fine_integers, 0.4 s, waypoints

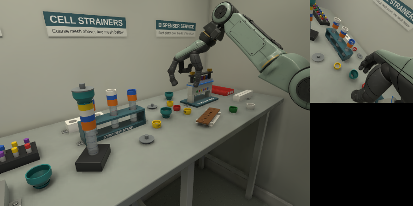R 446 193 172, 0 1 -100, 64 77 1, 67, tips 19 13 149, 31 98 150, 9 99 150, -13 48 80. Base. Camera -181 452 320, 92 -20 -33, -22 -98 -3
44601,19274,17208,-10726,-29498,-214,6667,1918,1297,14863,3105,9844,15026,857,9904,14955,-1345,4824,7965,0,0,0

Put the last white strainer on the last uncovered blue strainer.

46056,5541,12702,-13601,-28295,-43,6666,1932,1283,14835,3100,9827,14992,853,9911,14950,-1344,4824,7977,2,0,-4
